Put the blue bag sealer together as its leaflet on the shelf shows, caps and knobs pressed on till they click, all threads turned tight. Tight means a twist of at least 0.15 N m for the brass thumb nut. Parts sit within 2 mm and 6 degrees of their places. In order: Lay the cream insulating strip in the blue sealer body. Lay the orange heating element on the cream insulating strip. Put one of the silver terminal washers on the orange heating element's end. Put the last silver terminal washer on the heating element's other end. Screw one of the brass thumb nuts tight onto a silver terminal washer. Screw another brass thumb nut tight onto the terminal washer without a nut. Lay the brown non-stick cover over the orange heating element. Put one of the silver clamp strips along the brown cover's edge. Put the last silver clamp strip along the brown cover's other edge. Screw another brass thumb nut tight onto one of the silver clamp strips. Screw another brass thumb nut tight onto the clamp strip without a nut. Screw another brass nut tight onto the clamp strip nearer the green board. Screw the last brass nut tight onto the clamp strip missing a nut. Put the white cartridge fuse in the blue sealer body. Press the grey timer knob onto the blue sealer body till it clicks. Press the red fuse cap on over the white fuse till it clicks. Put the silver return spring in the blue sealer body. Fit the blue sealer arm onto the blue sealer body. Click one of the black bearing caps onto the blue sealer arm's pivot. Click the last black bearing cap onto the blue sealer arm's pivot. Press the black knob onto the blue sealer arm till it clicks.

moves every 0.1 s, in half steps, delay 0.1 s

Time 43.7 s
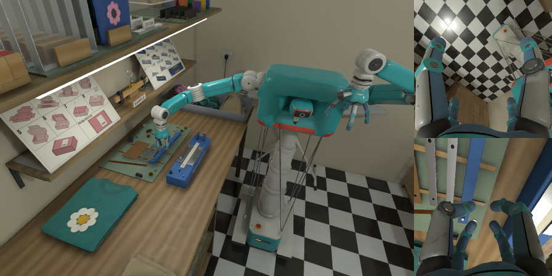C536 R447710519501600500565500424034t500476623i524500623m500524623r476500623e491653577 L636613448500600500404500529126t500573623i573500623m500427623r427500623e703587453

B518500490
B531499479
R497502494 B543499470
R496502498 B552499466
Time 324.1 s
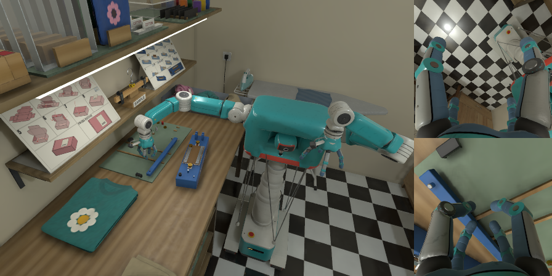C536 R427718509500600501506499600034t500476623i524500623m500524623r476500623e473662564 L618653430500600500405500532126t500573623i573500623m500427623r427500623e683632429

R502498501501502498500e501558498
Re502560492
R502498501500500500500e502560488
R500498500e504556484
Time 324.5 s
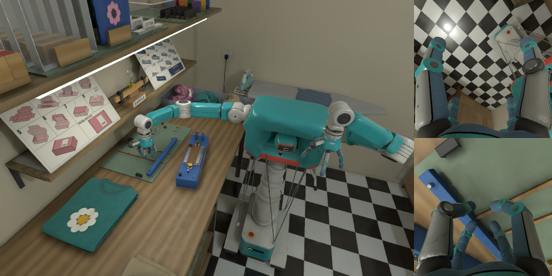C536 R427718509500600501507499600034t500476623i524500623m500524623r476500623e473674564 L618653430500600500405500532126t500573623i573500623m500427623r427500623e683632429

Re505550482
hold
R501498503
hold
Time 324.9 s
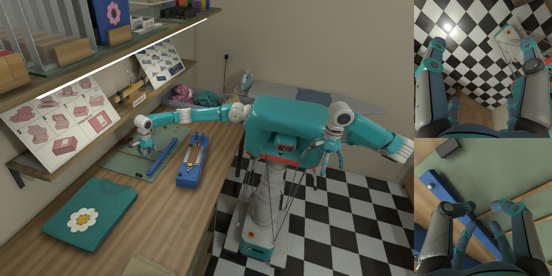C536 R427718508500600501506499600034t500476623i524500623m500524623r476500623e473684561 L618653430500600500405500532126t500573623i573500623m500427623r427500623e683632429

hold
hold
R497496521
R490496547e504480539
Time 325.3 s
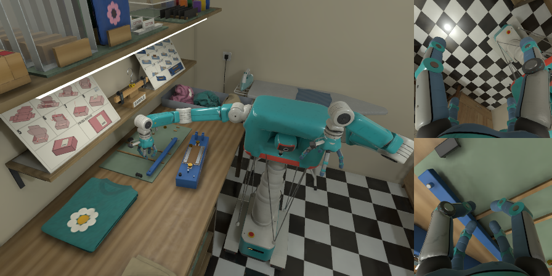C536 R427718509500600501506499600034t500476623i524500623m500524623r476500623e473683561 L618653430500600500405500532126t500573623i573500623m500427623r427500623e683632429

R485496572e507458561
R482496591501500503500e512446573
R481496597504500514500
R482496595506500522500
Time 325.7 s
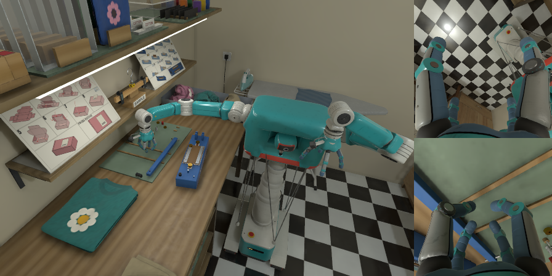C536 R424718523499600501506499600034t500476623i524500623m500524623r476500623e475676573 L618653430500600500405500532126t500573623i573500623m500427623r427500623e683632429

R483498596510500524500
R483498598512500525500
R483496598509500525500
R483496596509500525500
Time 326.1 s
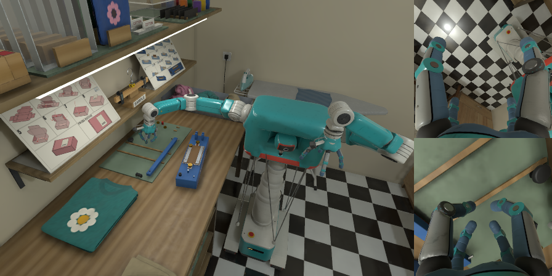C536 R419718546479598508507493600034t500476623i524500623m500524623r476500623e482676589 L618653430500600500405500532126t500573623i573500623m500427623r427500623e683632429

R484498594509500525500e541524555
R484498592509500525500e542530548
R484500583509500521500e540526540
R486498570506500517500
